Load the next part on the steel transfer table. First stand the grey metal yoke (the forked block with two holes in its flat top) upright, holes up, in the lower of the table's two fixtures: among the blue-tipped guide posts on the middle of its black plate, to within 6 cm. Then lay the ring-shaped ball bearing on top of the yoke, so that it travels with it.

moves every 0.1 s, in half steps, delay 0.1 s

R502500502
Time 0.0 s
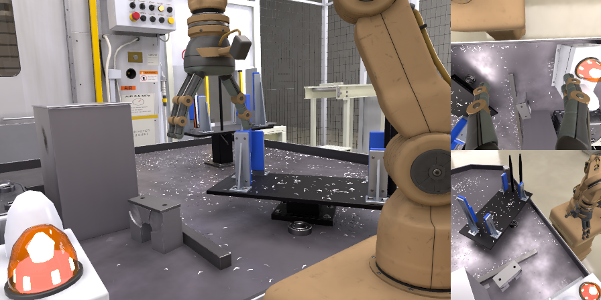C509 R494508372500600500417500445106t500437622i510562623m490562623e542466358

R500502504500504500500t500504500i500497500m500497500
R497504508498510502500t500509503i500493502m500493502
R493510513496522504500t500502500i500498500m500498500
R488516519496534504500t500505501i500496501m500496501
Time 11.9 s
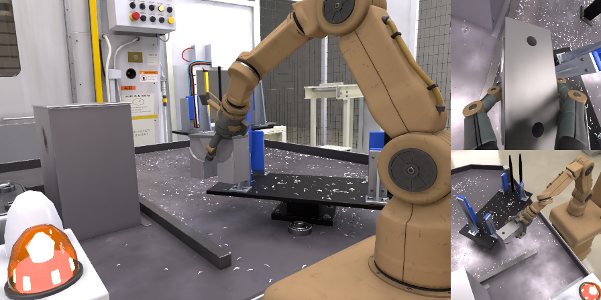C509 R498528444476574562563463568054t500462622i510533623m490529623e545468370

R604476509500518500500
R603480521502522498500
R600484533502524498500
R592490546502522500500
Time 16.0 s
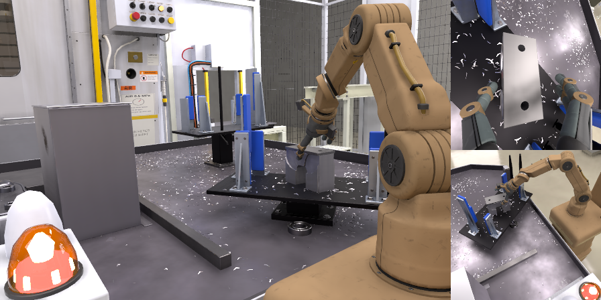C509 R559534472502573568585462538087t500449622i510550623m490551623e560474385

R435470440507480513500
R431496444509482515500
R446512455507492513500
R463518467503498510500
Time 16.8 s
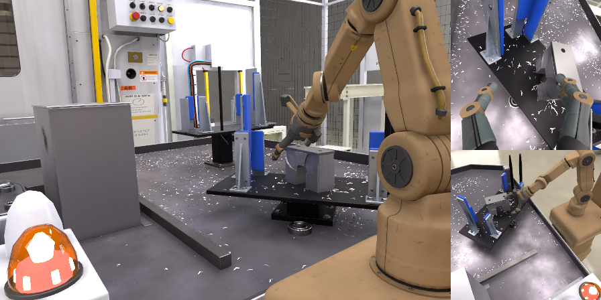C509 R538533452485565575586471542087t500449622i510550623m490551623e557465368

R487524485497510506500
R487526485497512506500
R486540481495520508500
R482558476493532511500
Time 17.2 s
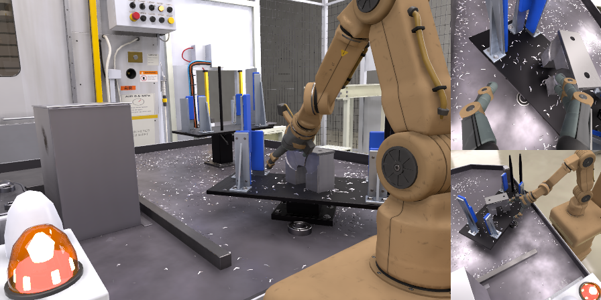C509 R535540448490565575592477532087t500449622i510550623m490551623e554466369

R484566475493540511500
R488570477493546509500
R492568479494550505500
R496564482496552504500
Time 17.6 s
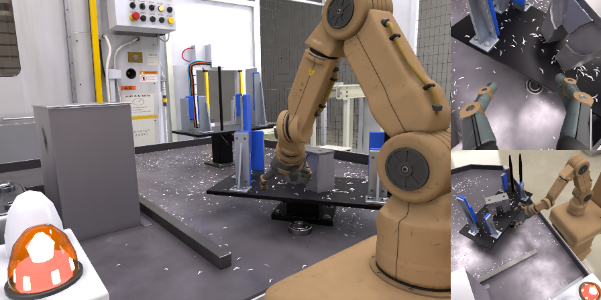C509 R533553443508568573599484505087t500449622i510550623m490551623e547470375

R501556486500552504500
R505550492502554504500
R510546503502552504500
R515544515502550504500
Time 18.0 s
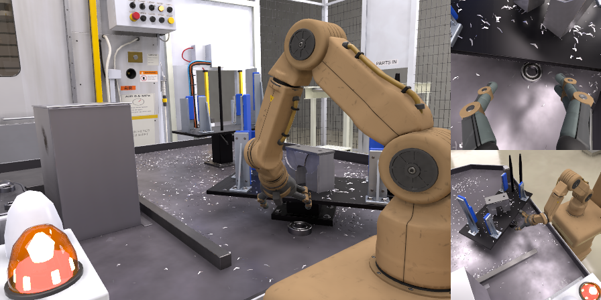C509 R534566441537568563591487461087t500449622i510550623m490551623e532482384

R520542524501538506500
R524540528499522506500
R520530524500510504500
R513518515
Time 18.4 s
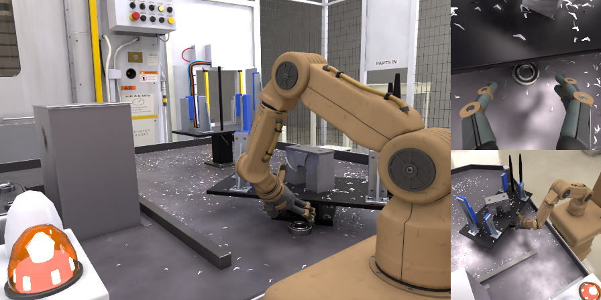C509 R538574446547569554582489443087t500449622i510550623m490551623e530490390

R505508506500500500500
hold
hold
R507508509t500501500i500499500m500497500
R515518517t500504500i500496500m500494500
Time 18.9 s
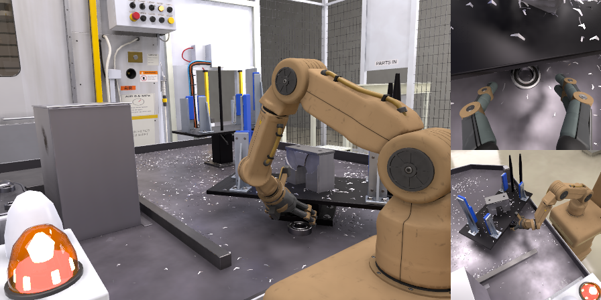C509 R539576447547569554581489443087t500449622i510550623m490551623e531492392

R520526524
R522530526t500504500i500496500m500494500
R516524519t500503500i500496500m500494500
R511514513i500496500m500494500
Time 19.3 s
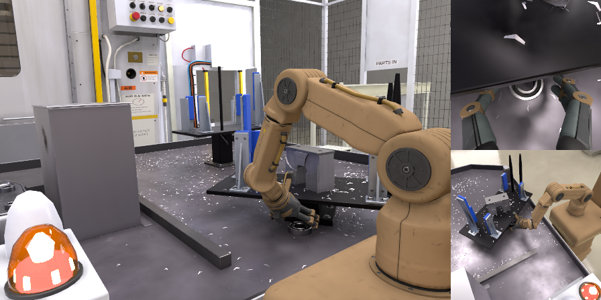C509 R543581451547570554581489443079t500452622i510547623m490545623e532497396

R505506506t500502500i500496500m500494500
Rt500503500i500496500m500494500
Rt500504500i500495500m500494500
Rt500504500m500494500
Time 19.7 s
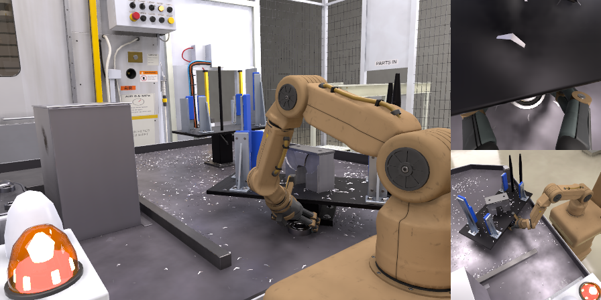C509 R544583453547569554581489443069t500456622i510542623m490538623e533499397

Rt500504500i500495500m500495500
Rt500504500i500495500m500500501
Rt500504500i500495500m500501500
Rt500504500i500495500
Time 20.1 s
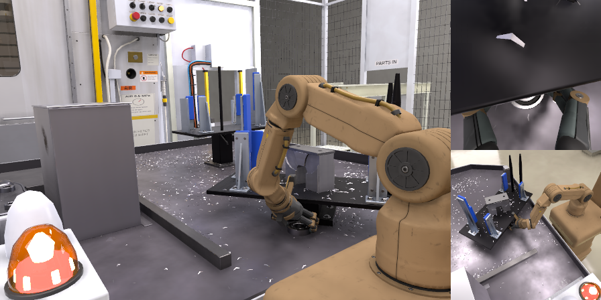C509 R544583453547569554581490443061t500460622i510536623m490535623e533499397

Rt500504500i500495500
Rt500504500i500495500
Rt500499500i500495500
Rt500499500i500495500
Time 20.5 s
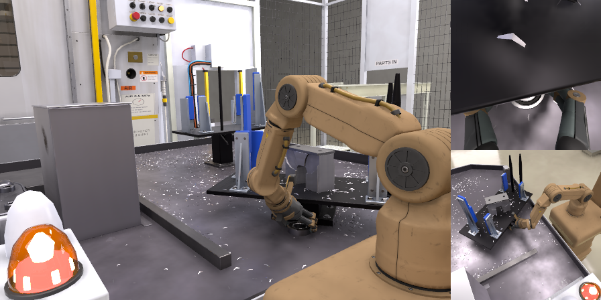C509 R544583453547569554581490443055t500463622i510531623m490536623e533499397

Ri500495500
Ri500495500
Ri500495500
Rt500505500i500496499m500497500
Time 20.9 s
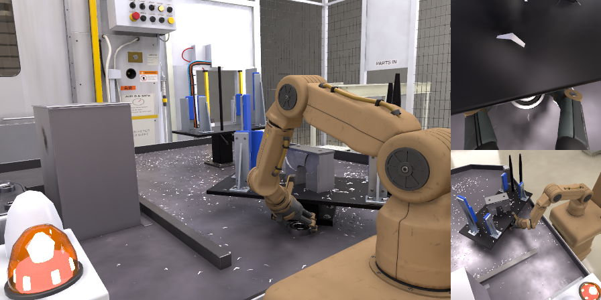C509 R544583453547569554581490443054t500462622i510526624m490536623e533499397

Rt500513499i500491498m500490500
Rt500521496i500485495m500484498
Rt500522496i500483495m500484498
Rt500523495i500481494m500483497
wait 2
R496494496m500483497
